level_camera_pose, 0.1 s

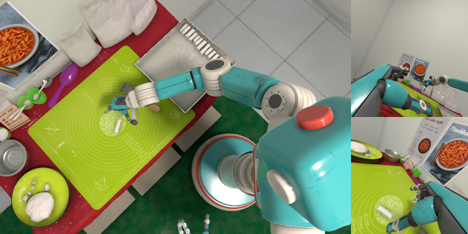R -186 836 163, -21 91 -36, -95 -11 28, 47, tips 10 -8 81, 10 69 82, 4 29 49, -7 26 44, -14 26 40. L 56 745 -142, -12 1 99, 93 36 10, 63, tips 10 8 81, 14 -69 82, 3 -70 83, -8 -70 80, -19 -69 68. Camera 1498, 0 98 19, 100 0 0
R454709291479591464405489528047t500500500i500500500m500500500r500500500l500500500 L514686215488501599593536510063t500500500i500500500m500500500r500500500l500500500

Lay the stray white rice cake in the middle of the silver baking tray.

R454715291479591464405489528047m500500499r500500501 L514693215489501599593536510063
